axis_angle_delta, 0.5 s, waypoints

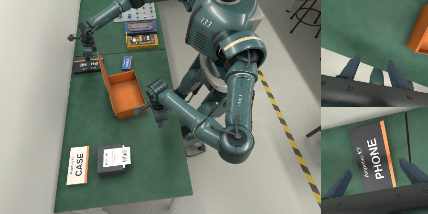R 631 -274 61, 21 0 -98, -8 -100 -1, 108. L 347 248 170, 0 0 -100, 7 -100 0, 60. Base. Camera 438 650 952, -13 -50 -86, -97 24 0

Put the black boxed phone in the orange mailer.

right position: 1.0 -0.1 -4.4; rotation: -0.37 -0.91 -0.19 0.2
left position: 0.0 0.0 0.0
